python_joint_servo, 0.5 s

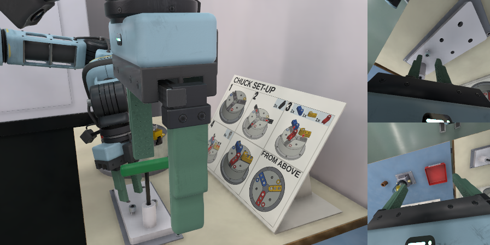R joints 4 113 16 125 -66 85 -142, 312 -388 300, 0 0 -100, 0 100 0, 110. L joints 92 15 -103 111 -110 71 -137, 341 -28 72, 10 -16 -98, 84 54 -1, 32. Torso joints 509. Base. Camera 255 -598 413, 34 89 -31, 93 -36 -2
right.servo_j([0.070, 1.968, 0.277, 2.182, -1.153, 1.480, -2.475])
right.gripper.move(0.110)
left.servo_j([1.603, 0.256, -1.794, 1.944, -1.917, 1.238, -2.390])
left.gripper.move(0.032)
torso.move(0.509)
base.move(0.000, 0.000, 0.000)

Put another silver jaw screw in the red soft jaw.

right.servo_j([0.070, 1.966, 0.277, 2.182, -1.153, 1.480, -2.476])
left.servo_j([1.601, 0.238, -1.799, 1.935, -1.920, 1.236, -2.409])
